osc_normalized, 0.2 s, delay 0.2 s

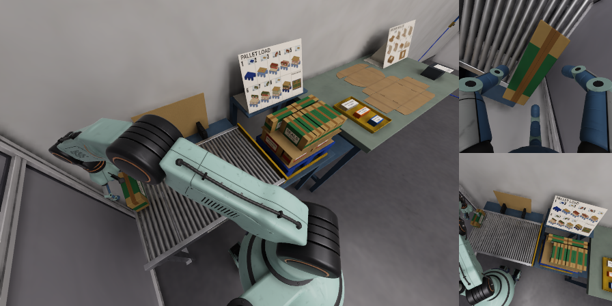R 506 416 125, 0 0 -100, -5 100 0, 97, tips 0 -57 147, 49 28 146, -49 28 146. Base. Head -31 55. Camera 32 172 748, 49 -30 -82, -52 -85 0

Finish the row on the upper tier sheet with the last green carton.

[0.007, 0.000, -0.116, 0.000, 0.000, 0.014, -0.37, 0.000, 0.000, 0.000, 0.000, 0.000, 0.000, 0.000, 0.000, 0.000, 0.000, 0.000, 0.000, 0.000, 0.000]
